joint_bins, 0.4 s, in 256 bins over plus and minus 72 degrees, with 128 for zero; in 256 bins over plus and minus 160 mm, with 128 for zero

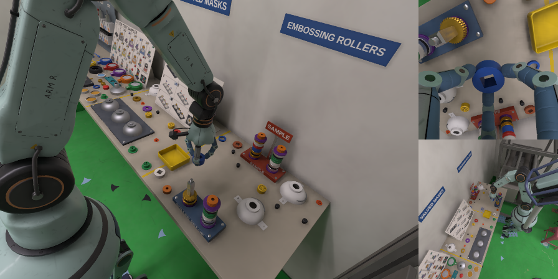R joints 6 14 123 2 35 -45, 383 -39 164, 2 0 -100, 79 61 1, 38, tips 0 -27 146, 24 14 146, -23 13 146. Torso joints 288. Base. Camera 24 -400 678, 57 51 -65, 73 -67 11

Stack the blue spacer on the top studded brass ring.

142 115 142 130 128 108 43 128 128 128 128 128 128 128 128 128 128 128 128 128
